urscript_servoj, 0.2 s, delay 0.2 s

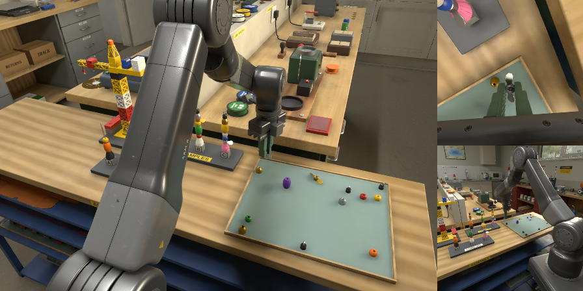R joints -16 54 67 0 59 -65, 660 100 65, 0 0 -100, 98 -17 0, 13. Torso joints 462. Base. Camera -19 -256 624, 64 50 -58, 60 -80 -3
servoj([-0.2724, 0.9391, 1.1639, 0.0033, 1.0335, -1.1260])
rq_move(225)
set_torso([0.462])
set_base([0.000, 0.000, 0.0000])

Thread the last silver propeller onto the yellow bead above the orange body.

servoj([-0.3696, 0.7461, 1.2943, -0.0025, 1.1019, -1.0981])
rq_move(235)
